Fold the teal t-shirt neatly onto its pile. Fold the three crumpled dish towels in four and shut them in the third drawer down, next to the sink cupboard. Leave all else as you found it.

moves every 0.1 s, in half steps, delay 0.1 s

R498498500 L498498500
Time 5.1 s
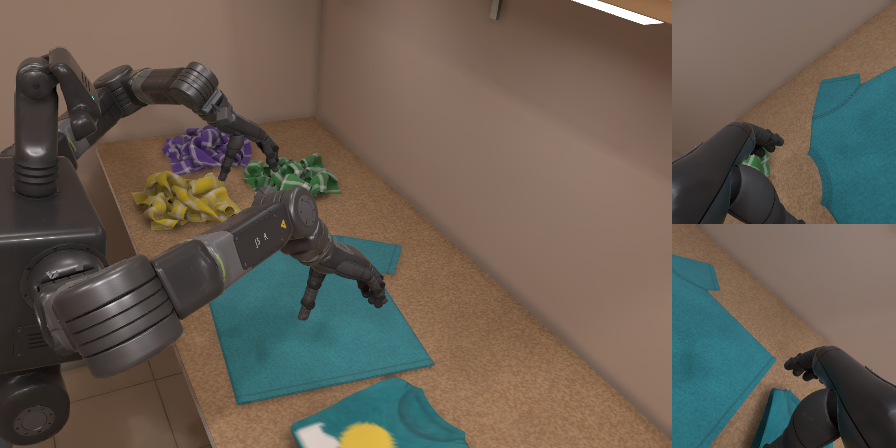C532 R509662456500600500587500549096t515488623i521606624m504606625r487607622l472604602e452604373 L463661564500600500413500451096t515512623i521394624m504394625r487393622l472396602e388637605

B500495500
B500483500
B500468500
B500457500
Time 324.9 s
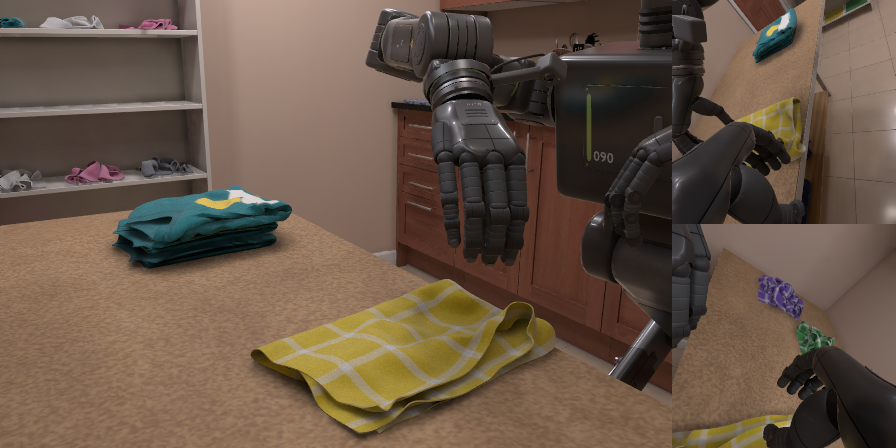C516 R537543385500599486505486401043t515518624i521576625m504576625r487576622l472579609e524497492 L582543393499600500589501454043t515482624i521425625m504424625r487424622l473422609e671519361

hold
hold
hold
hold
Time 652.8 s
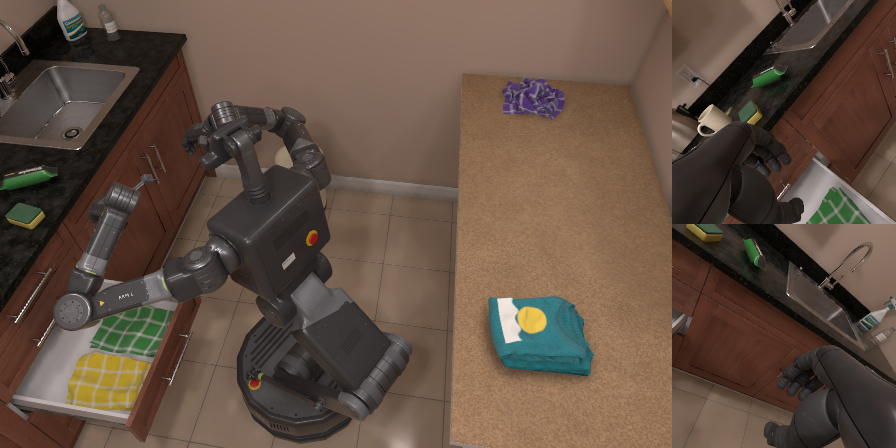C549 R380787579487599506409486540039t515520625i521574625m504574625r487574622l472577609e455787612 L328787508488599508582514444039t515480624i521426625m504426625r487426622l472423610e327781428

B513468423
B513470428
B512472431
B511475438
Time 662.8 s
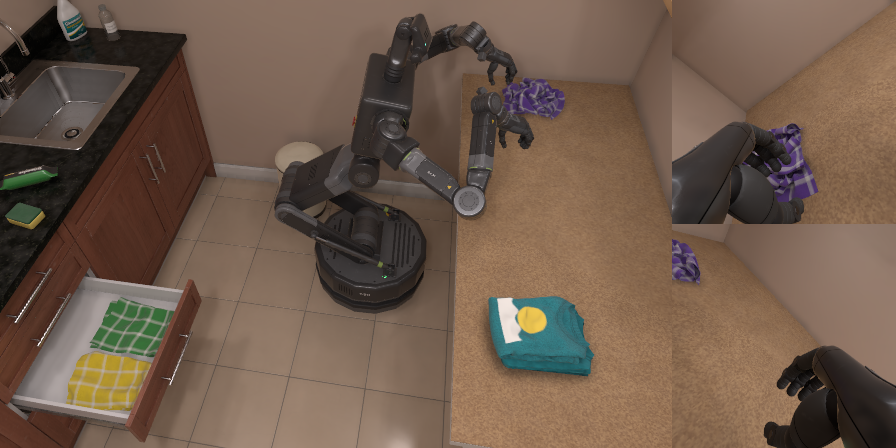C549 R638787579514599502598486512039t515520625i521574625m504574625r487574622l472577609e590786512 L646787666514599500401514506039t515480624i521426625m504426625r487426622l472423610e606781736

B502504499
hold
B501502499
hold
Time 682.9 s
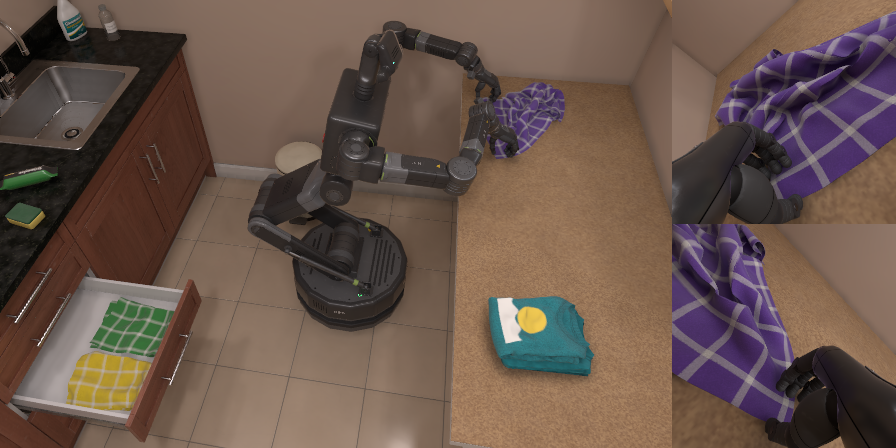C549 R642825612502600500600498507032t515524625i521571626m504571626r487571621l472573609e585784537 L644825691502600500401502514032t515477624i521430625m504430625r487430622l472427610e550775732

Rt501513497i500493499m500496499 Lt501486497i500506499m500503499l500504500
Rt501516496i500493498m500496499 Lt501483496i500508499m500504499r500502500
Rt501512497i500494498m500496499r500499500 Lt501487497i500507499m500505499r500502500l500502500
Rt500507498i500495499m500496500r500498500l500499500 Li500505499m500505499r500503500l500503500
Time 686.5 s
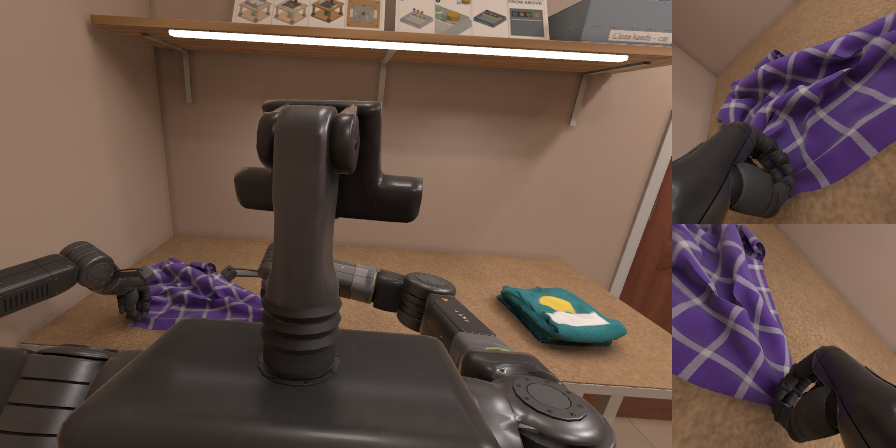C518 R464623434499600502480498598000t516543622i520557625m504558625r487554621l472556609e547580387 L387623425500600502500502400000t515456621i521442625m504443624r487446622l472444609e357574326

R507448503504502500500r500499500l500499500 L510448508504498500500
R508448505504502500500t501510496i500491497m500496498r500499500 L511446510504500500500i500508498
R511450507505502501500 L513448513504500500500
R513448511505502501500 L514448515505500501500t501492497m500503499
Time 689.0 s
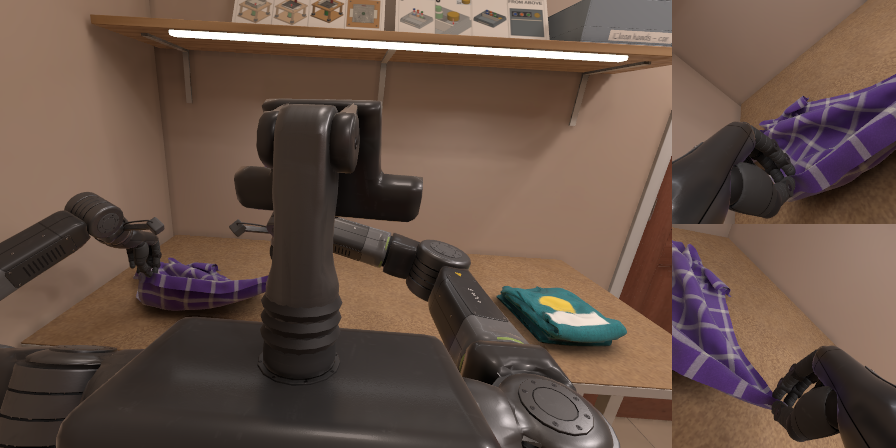C518 R470596440498599512484488598000t517543622i521557625m503558625r487553621l472555609e551565388 L392596434500599512499512401000t515456622i521442625m504444624r487447622l472445609e360579337

R519456512505502501500 L519456517505502501500
R519454512505502501500 L517454518507502500500
R520452514505502501500 L519452517507502500500
R520448514507502500500 L522450517505502501500
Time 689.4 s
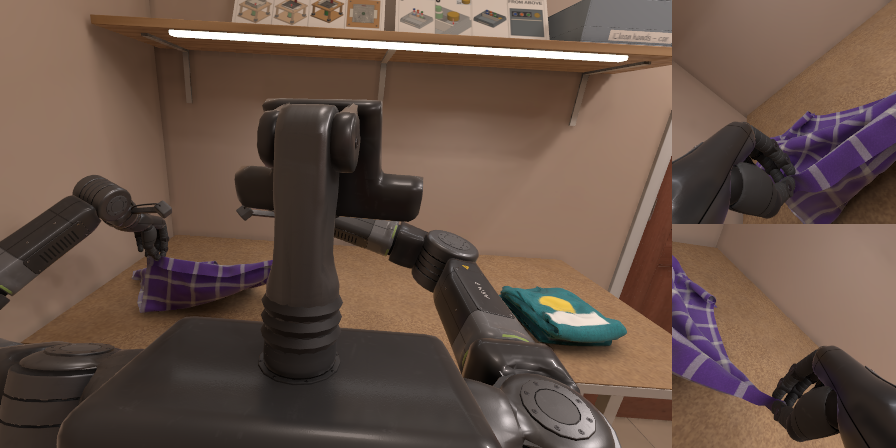C518 R473587443497599516485484598000t517543622i521557625m504556624r487553621l472555609e553561387 L396587438500599516498516401000t515456622i521442625m504444624r487447622l472445609e363580345

R522448513507502500500 L523448519505502501500
R524446513507502500500 L526446520506502499500
R525444515507502500500e512470493 L527444519509502499500
R527442514508502502500 L528442520509502499500
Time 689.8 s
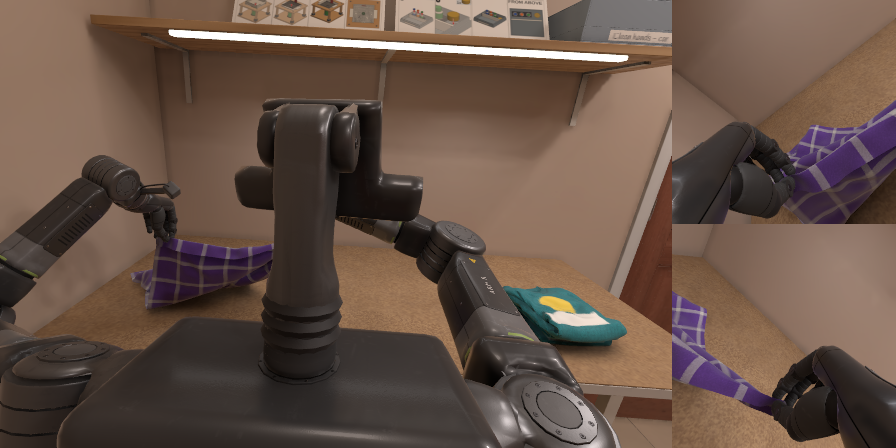C518 R477576447497598521486479597000t517543622i521557625m504556624r487553621l472555609e554556386 L401576443501598520497520402000t515456621i521442625m504444624r487447622l472445609e368579354

R529438513508502502500 L531438521507502500500
R532436514508502502500 L531436521510502501500e525474538
R535434516510502501500 L534434522512502500500
R536432513512502500500 L536432521512502500500
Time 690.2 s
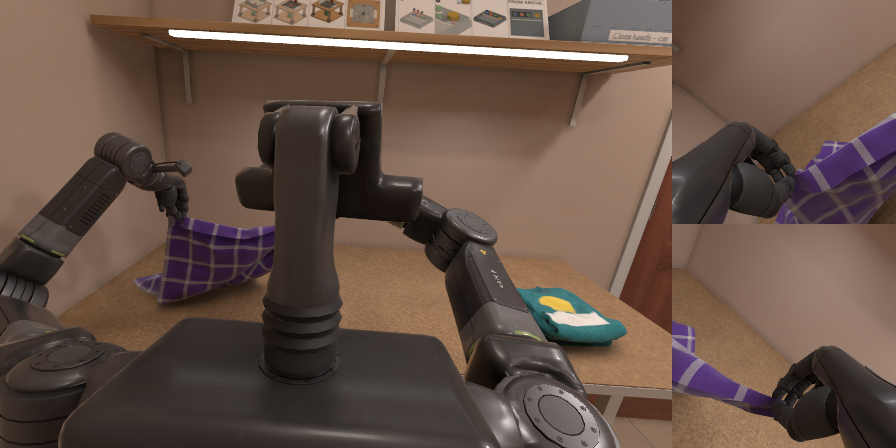C518 R482565450497597526488474596000t517543622i521557625m504556624r487553621l472555609e557550385 L406565447501597525495525403000t515456621i521442625m504444624r487447622l472445609e373575363

R540432513513502502500 L540430520512502500500
R543430514513504502500 L541430522513502499500
R543430514513504502500 L544432523513504499500
R543428514513502502500 L544430523512504500500
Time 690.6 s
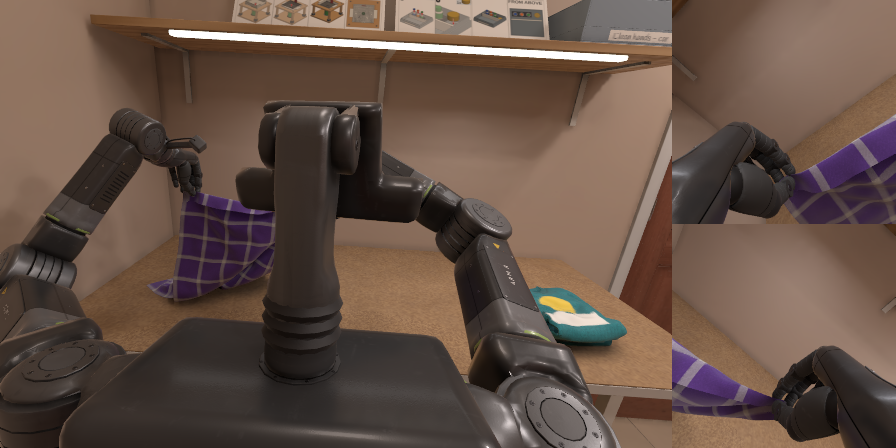C518 R492548455496594535490465593000t517543622i521557625m504556624r487553621l472555609e561545383 L415548453502594534494535406000t515456621i521442625m504444624r487447622l472445609e381569372

R548428514512502500500e517472485 L546428522512502500500
R547430512512504500500e512470486 L545428520513502499500
R547430512513504502500e512472486 L545428517513502499500
R545434508513502502500 L544432516513502499500
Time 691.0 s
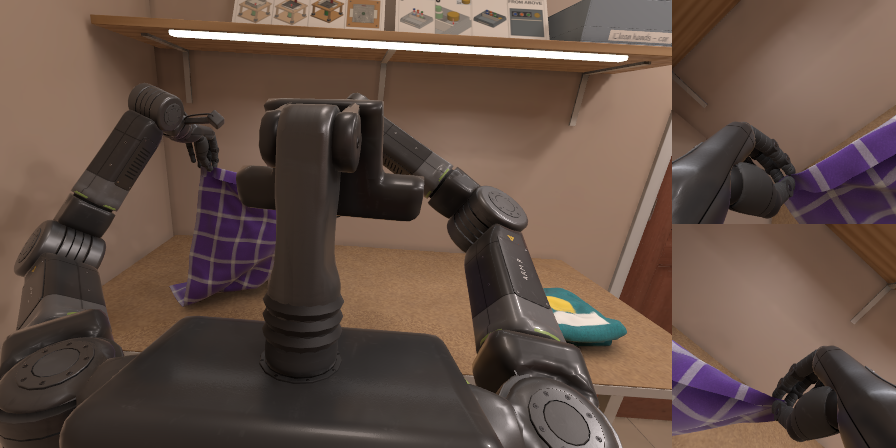C518 R501533459497590543492457590000t517543622i521557625m504556624r487553621l472555609e564538380 L424533459504590542492543410000t515456621i521442625m504444624r487447622l472445609e390561378

R545434508513502502500 L544434516513504499500
R545432508511504503500 L543432514511504498500
R543436505510502501500 L542434512511502498500
R540440504512502500500 L541438510512500500500
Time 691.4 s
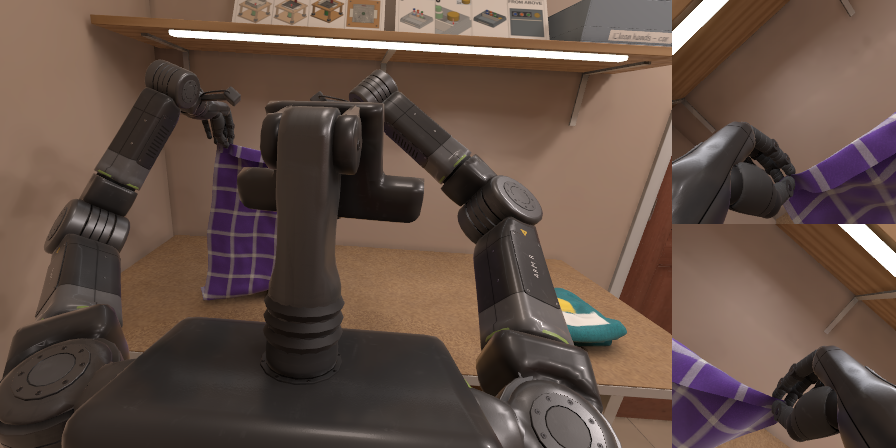C518 R511519462496586550495450586000t517543622i521557625m504556624r487553621l472555609e567534377 L434519464506587550490550414000t515456621i521442625m504444624r487447622l472445609e399552383

R540440504512502500500 L541440510512500500500
R538444505510502501500 L538442510511502498500
R537446504510502501500 L536446509511502498500
R534450503509502499500 L535448507511502498500
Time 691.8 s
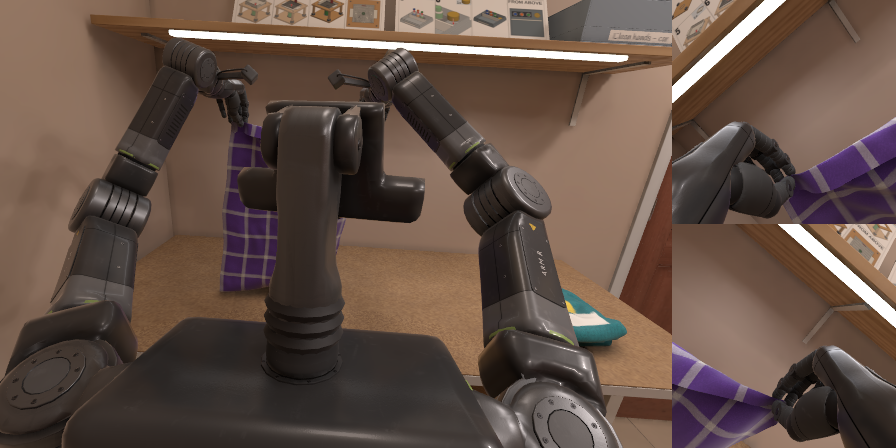C518 R519506463497582557496443582000t517543622i521557625m504556624r487553621l472555609e568530375 L442506467507583556490556418000t515456621i521442625m504444624r487447622l472445609e408544384

R533452501509502499500 L535450505509502499500
R531454500508502502500 L533452504509500499500
R531456500508500502500e500480488 L533456504509500499500
R529458501509500499500 L530458503509500499500
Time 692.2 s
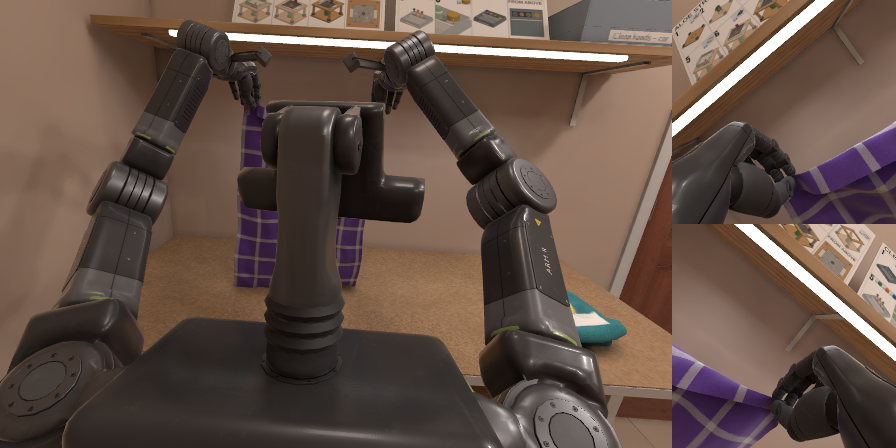C518 R526496465497579562498438579000t517543622i521557625m504556624r487553621l472555609e567526373 L449496469508579561489562422000t515456621i521442625m504444624r487447622l472445609e416537384

R531460500509502499500 L527458502509502499500
R528460500507502500500 L527458502506502499500
R525464499505502501500 L526462501506500499500
R515476498 L518476499
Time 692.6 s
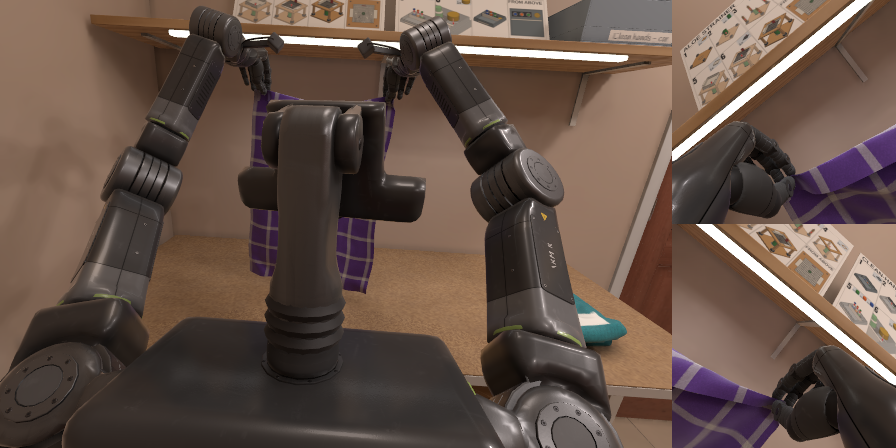C518 R532487466498575566498434575000t517543622i521557625m504556624r487553621l472555609e567522370 L456487470509576565489565425000t515456621i521442625m504444624r487447622l472445609e423530383

R505490497502500499500
hold
hold
hold
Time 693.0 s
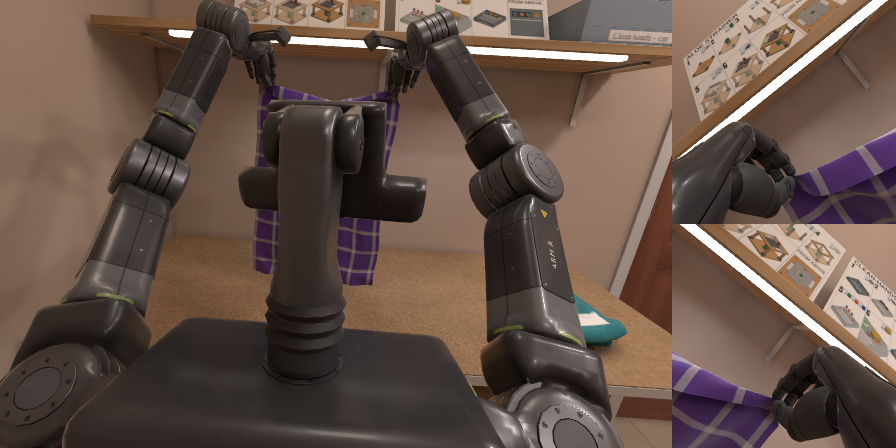C518 R534484466498574567498433574000t517543622i521557625m504556624r487553621l472555609e566521369 L458484471509574566489567426000t515456621i521442625m504444624r487447622l472445609e426528382

hold
hold
L499498494
hold
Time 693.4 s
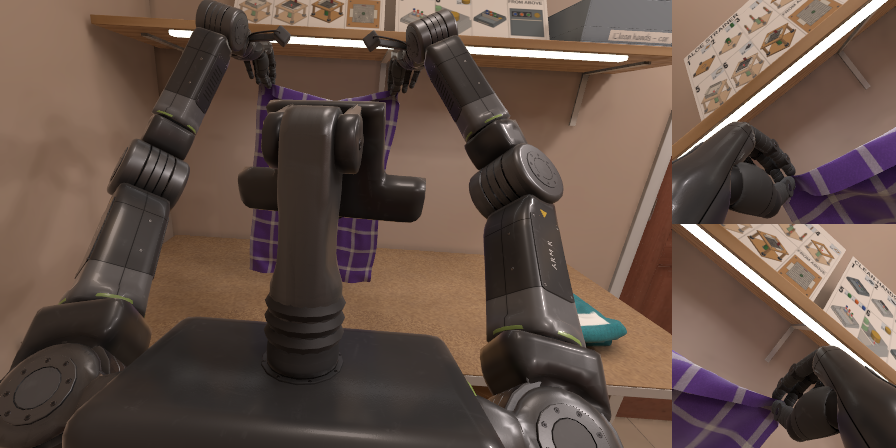C518 R534484466498574567498433574000t517543622i521557625m504556624r487553621l472555609e566521369 L458484471509574566489567427000t515456621i521442625m504444624r487447622l472445609e426528382

R500498496
hold
hold
hold
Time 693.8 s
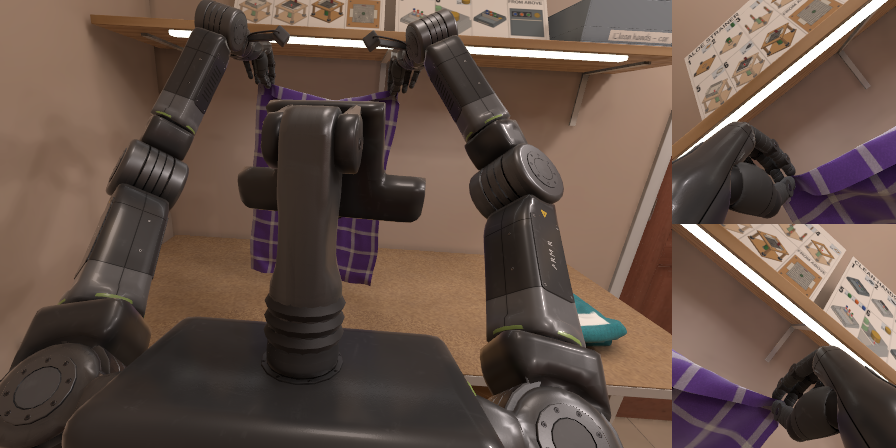C518 R534484466498574567498433574000t517543622i521557625m504556624r487553621l472555609e566521369 L457484470509574566489567426000t515456621i521442625m504444624r487447622l472445609e426528382

L501496497
R501498497
hold
hold
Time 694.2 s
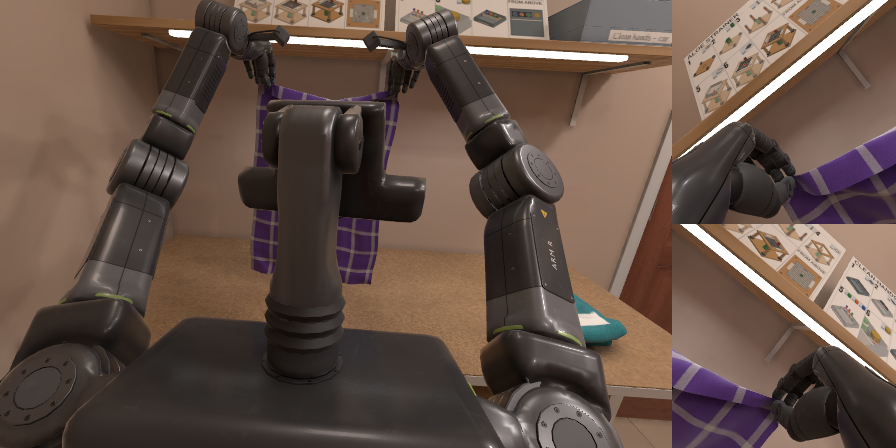C518 R534484466498574567498433574000t517543622i521557625m504556624r487553621l472555609e566521369 L457484470509574566489567426000t515456621i521442625m504444624r487447622l472445609e426528382

hold
hold
hold
hold
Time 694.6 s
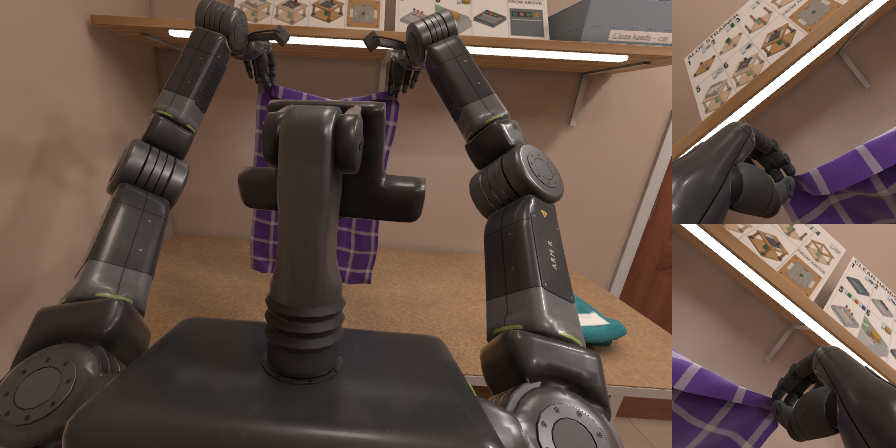C518 R534484466498574567498433574000t517543622i521557625m504556624r487553621l472555609e566521369 L458484470509574566489567426000t515456621i521442625m504444624r487447622l472445609e426528382

hold
hold
hold
hold
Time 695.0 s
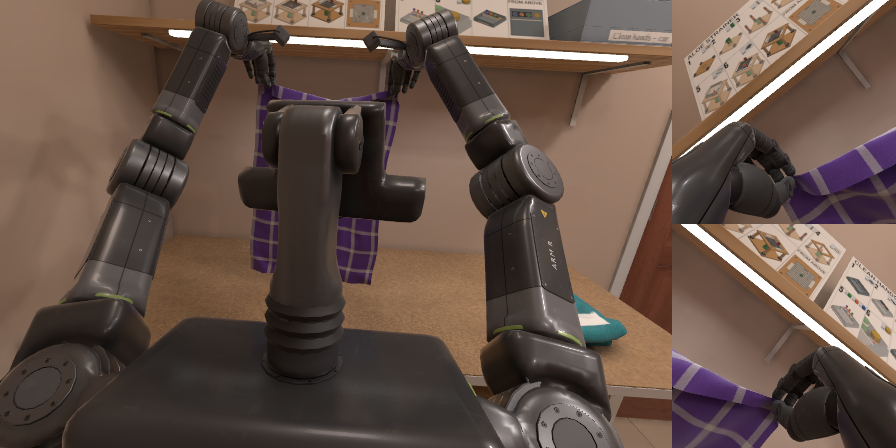C518 R534484466498574567498433574000t517543622i521557625m504556624r487553621l472555609e566521369 L457484470509574566489567426000t515456621i521442625m504444624r487447622l472445609e426528382

hold
hold
hold
B500498500
B500491500
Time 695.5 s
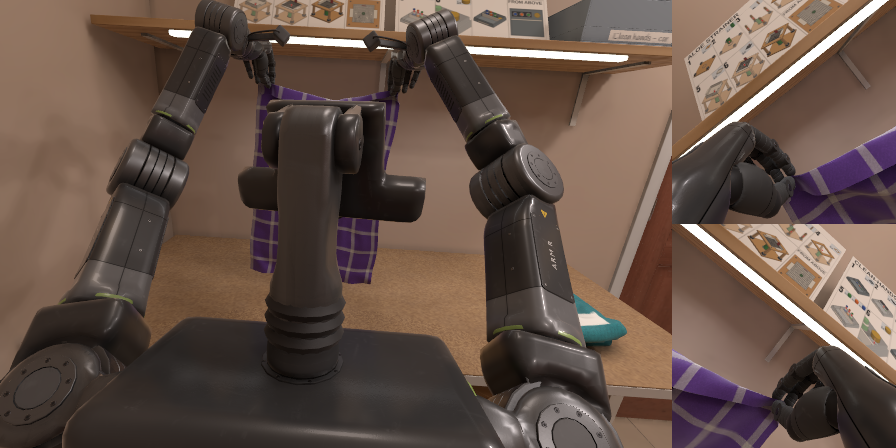C518 R534484466498574567498433574000t517543622i521557625m504556624r487553621l472555609e566521369 L457484470509574566489567426000t515456621i521442625m504444624r487447622l472445609e426528382

B499479500
B498465500
B498454500
B498446500
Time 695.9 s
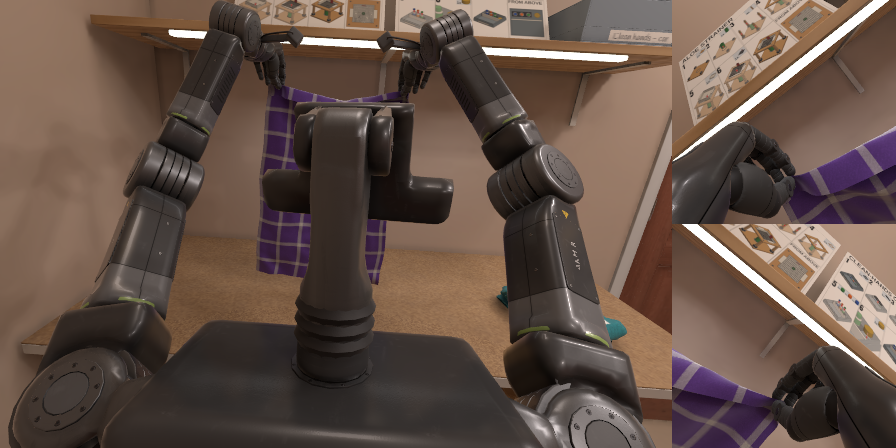C518 R544484465499574567498433574000t517543622i521557625m504556624r487553621l472555609e575521369 L467484469510574566490567426000t515456621i521442625m504444624r487447622l472445609e434528381

B498443500
B497441501
B497445501
B498451501
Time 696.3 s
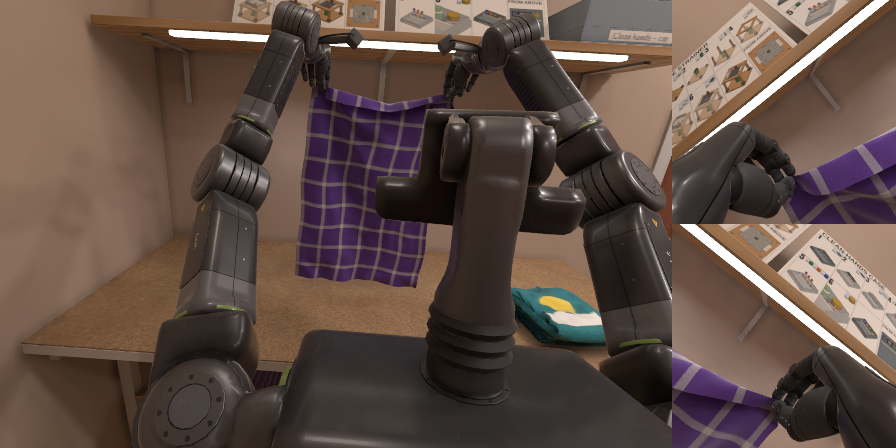C518 R570485462498574567498433574000t517543622i521557625m504556624r487553621l472555609e599521366 L494484467509574566489567426000t515456621i521442625m504444624r487447622l472445609e459528379

L495498496 B499460500
B499471500
B499484500
hold
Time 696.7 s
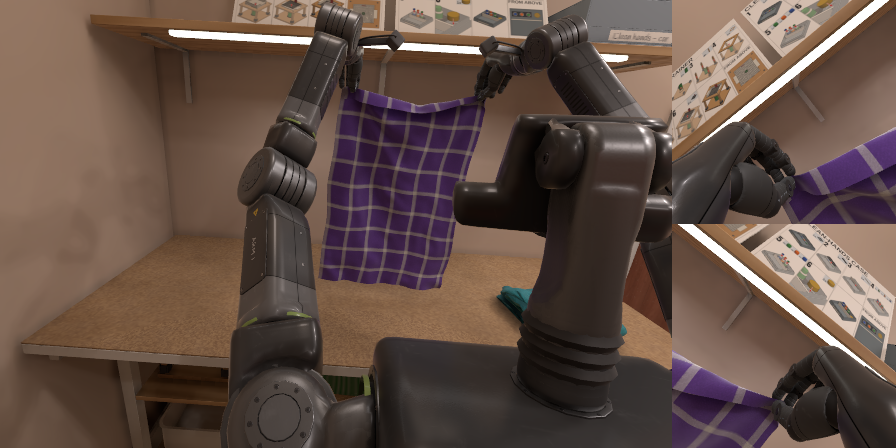C518 R587485461498574567498433574000t517543622i521557625m504556624r487553621l472555609e616521364 L510484465509574566489567426000t515456621i521442625m504444624r487447622l472445609e476528377

hold
hold
hold
hold
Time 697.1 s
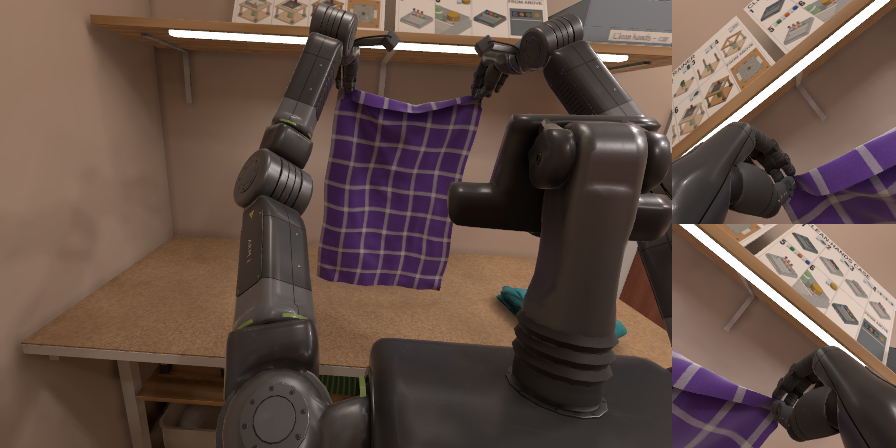C518 R584484460498574567497433574000t517543622i521557625m504556624r487553621l472555609e617521364 L507484465509574566490567426000t515456621i521442625m504444624r487447622l472445609e477528376

hold
hold
hold
hold
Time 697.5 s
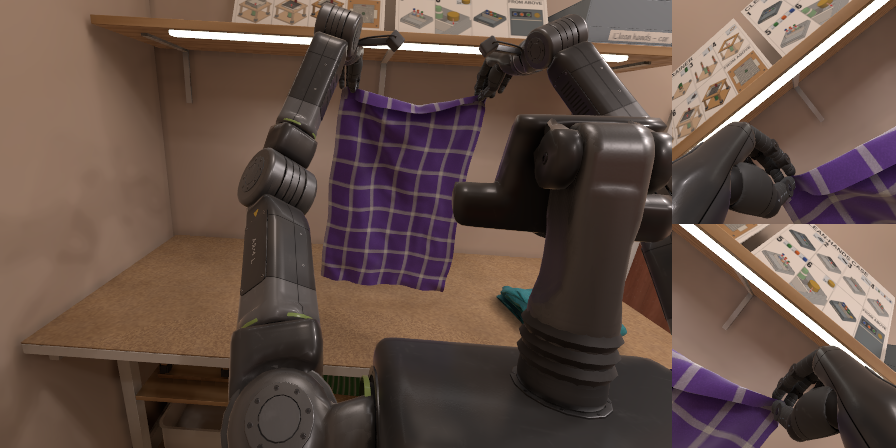C518 R586484460498574567498433574000t517543622i521557625m504556624r487553621l472555609e618521364 L509484465509574566489567426000t515456621i521442625m504444624r487447622l472445609e477528376

hold
hold
hold
hold
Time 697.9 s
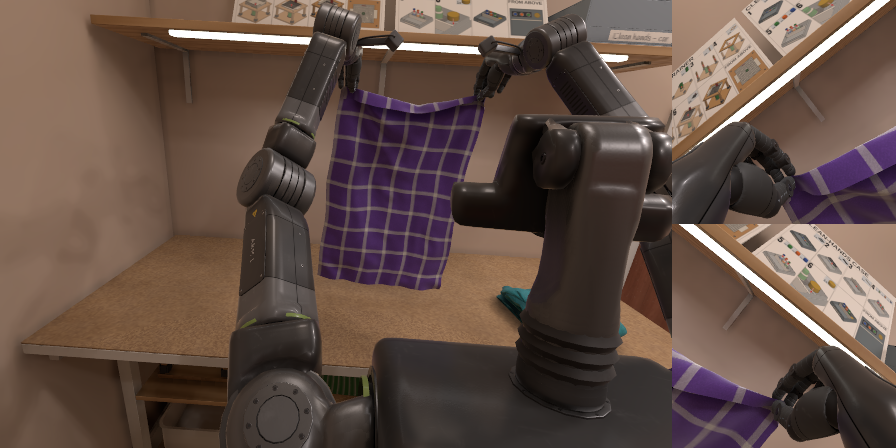C518 R586484460498574567498433574000t517543622i521557625m504556624r487553621l472555609e618521364 L509484465509574566490567426000t515456621i521442625m504444624r487447622l472445609e477528376

hold
hold
hold
hold
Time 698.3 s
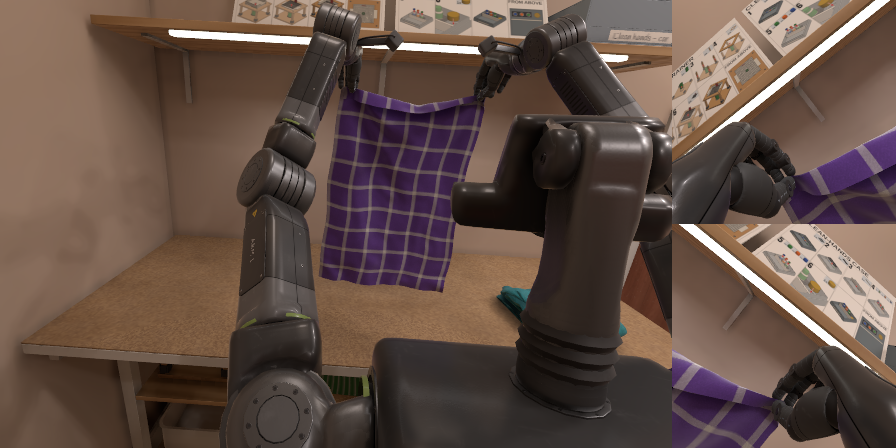C518 R586484460498574567498433574000t517543622i521557625m504556624r487553621l472555609e618521364 L509484465509574566490567426000t515456621i521442625m504444624r487447622l472445609e477528376

hold
hold
hold
hold
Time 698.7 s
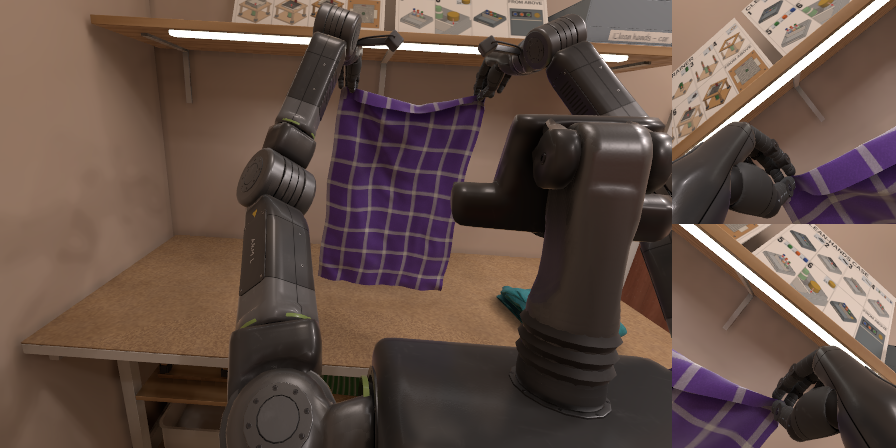C518 R586484460498574567498433574000t517543622i521557625m504556624r487553621l472555609e618521364 L509484465509574566490567426000t515456621i521442625m504444624r487447622l472445609e477528376

hold
hold
hold
hold
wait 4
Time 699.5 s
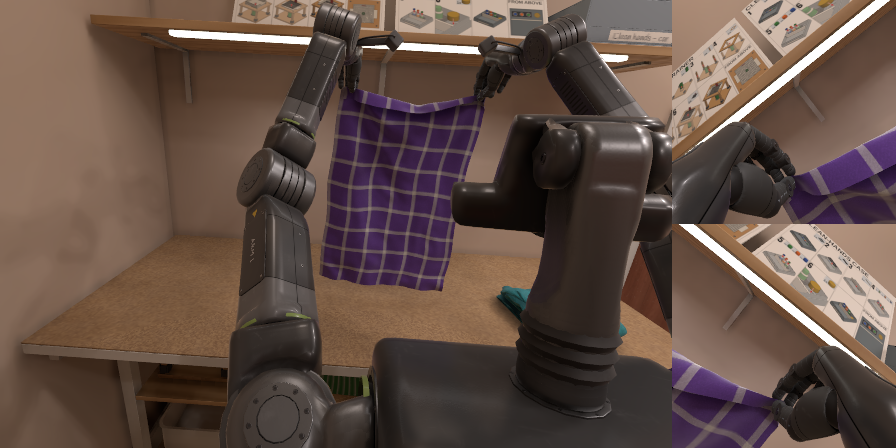C518 R586484460498574567498433574000t517543622i521557625m504556624r487553621l472555609e618521364 L509484465509574566490567426000t515456621i521442625m504444624r487447622l472445609e477528376

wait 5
R504500502 L504504502
R506504510 L506512510
R510506517 L510518517
R510508520 L511522522
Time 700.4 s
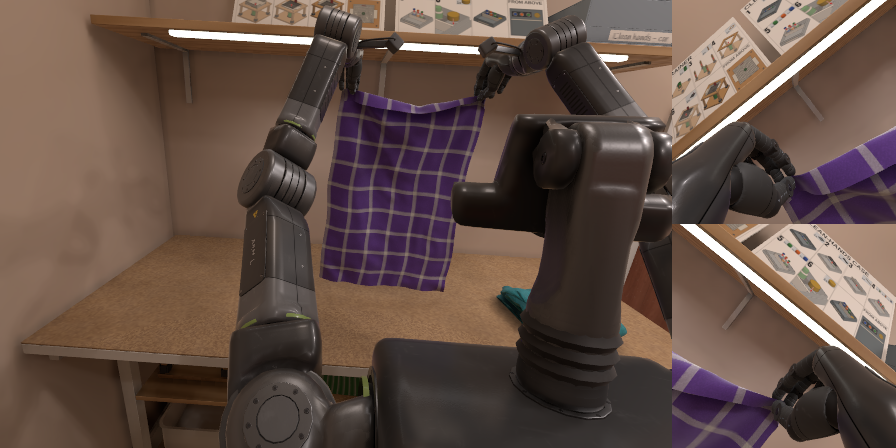C518 R586485462498574567498433574000t517543622i521557625m504556624r487553621l472555609e617521365 L509485466509574566489567427000t515456621i521442625m504444624r487447622l472445609e478529377

R510506520 L511522522
R511506519 L511520519
R509504515 L509518515
R508504509 L508514509500502500500
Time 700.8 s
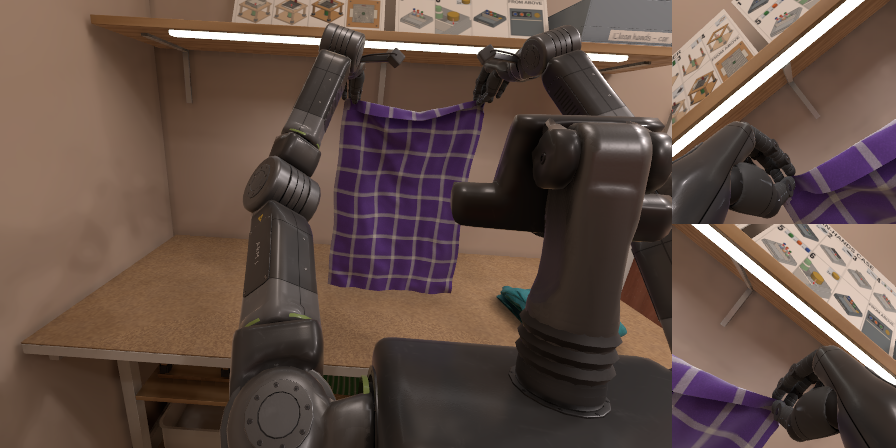C518 R588487466498574567498433574000t517543622i521557625m504556624r487553621l472555609e615522366 L511490471509574566490567426000t515456621i521442625m504444624r487447622l472445609e479532379

R503508489500500500500 L506514490
R500516469497500499500 L500518469497500499500
R502520460496500500500 L500520461496500500500
R500522458494500501500 L500520458494500501500
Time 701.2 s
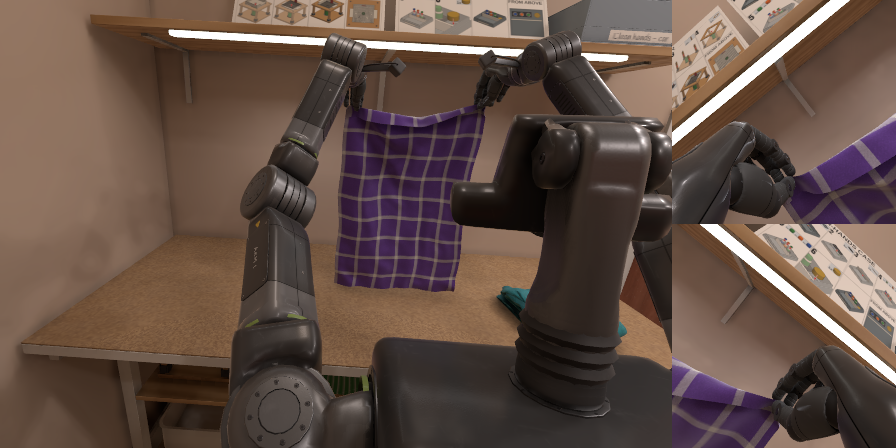C518 R589490466498575566498434575000t517543622i521557625m504556624r487553621l472555609e619524366 L513495470510575566489566426000t515456621i521442625m504444624r487447622l472445609e477536380

R500524458493500500500 L499522459494500501500
R500526458493500500500 L499526459493500500500
R500528458493500500500 L499528459491500501500
R499530456491500501500e534510491 L498530457492500502500
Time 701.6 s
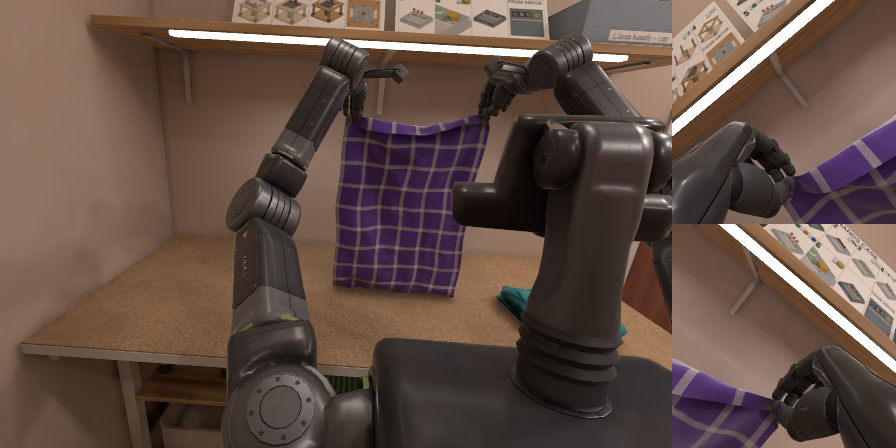C518 R589495457498578563498437578000t517543622i521557625m504556624r487553621l472555609e628528366 L513500462509578562489563423000t515456621i521442625m504444624r487447622l472445609e470541382

R498534454490500499500 L500534453492502502500
R497536453490500499500 L499538452491500501500
R497542453490500499500 L499540452489500502500e476520498
R498544450491500501500 L496544451489500502500e469522495
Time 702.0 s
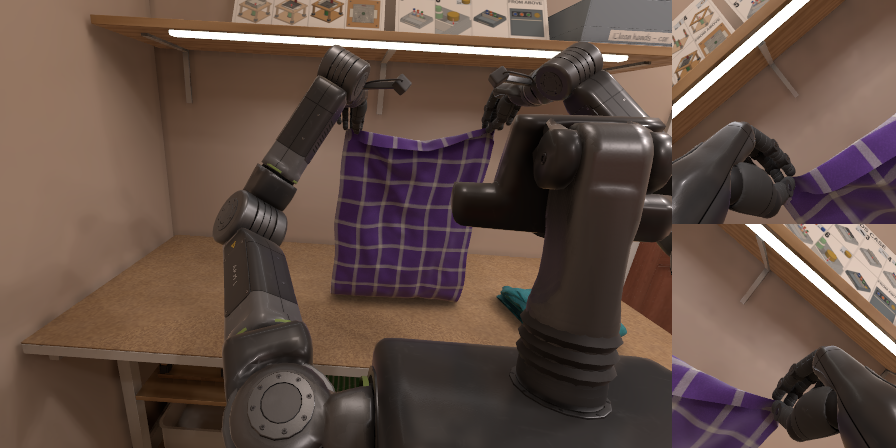C518 R589503447499581558498442581000t517543622i521557625m504556624r487553621l472555609e636531364 L512508452508581558488559420000t515456621i521442625m504444624r487447622l472445609e465547382

R497546448489500502500 L497546448489500502500
R497548448488498500500 L499548447489500502500
R499550447488498500500 L499548447489502502500
R498552445488500500500 L498552445489502502500
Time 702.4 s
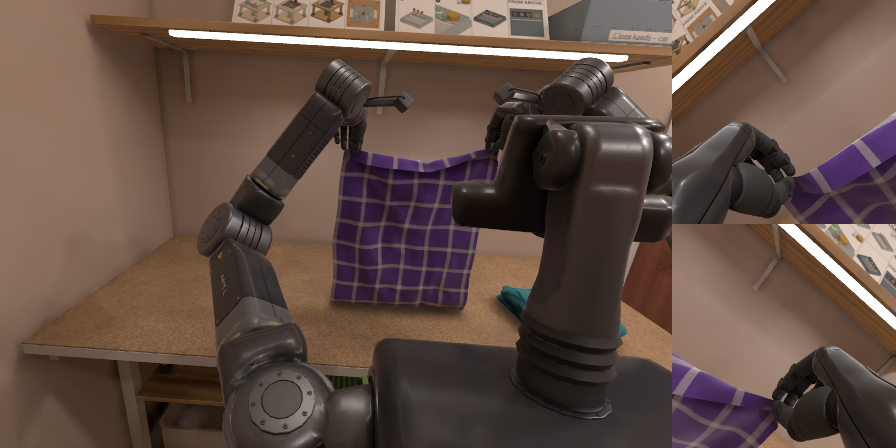C518 R588514436498585553498447585000t517543622i521557625m504556624r487553621l472555609e644536362 L512519441507585552488553416000t515456621i521442625m504444624r487447622l472445609e459552381

R497550444487500498500 L497552444487500501500
R496550442487500498500e525512487 L496550442487500501500e472514489
R497550441488500500500e526512485 L498548443489500502500e459500478
R497550441488500500500 L497548444489500502500e452490470
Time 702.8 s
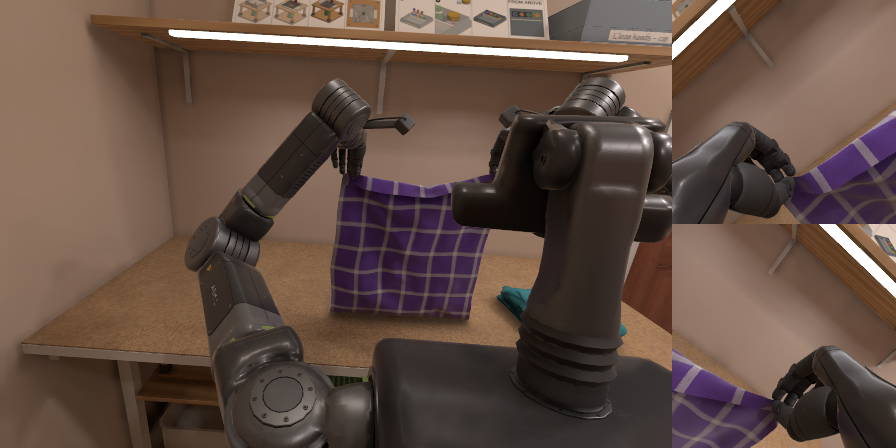C518 R588526425499589546498454589000t517543622i521557625m504556624r487553621l472555609e650540359 L511531429507589545487546412000t515456621i521442625m504444624r487447622l472445609e453558379

R497548444490500499500 L497548444489500502500e454490469
R496546446490500499500 L498546445489500502500e457484467
R497546448488500500500 L498546445489500502500e459484466
R497544448488500500500 L497542448489500502500e462484467
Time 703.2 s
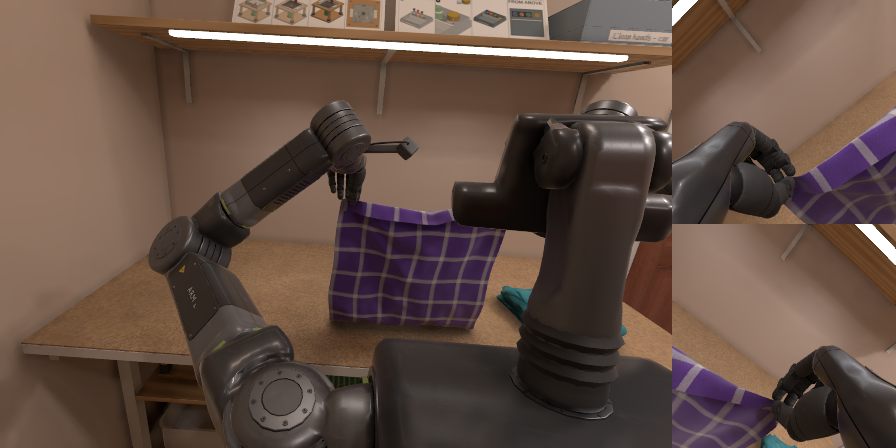C518 R587537412499592539498461592000t517543622i521557625m504556624r487553621l472555609e655543357 L511542417505592539487539409000t515456621i521442625m504444624r487447622l472445609e442556373

R498540450490500499500 L496540451489502502500e470492473
R497538453490500499500 L496538454491500501500e479498480
R497536455493500500500e514500485 L497536455491500501500e479494477
R498534457493500500500e517492478 L498534457491500501500e482496481
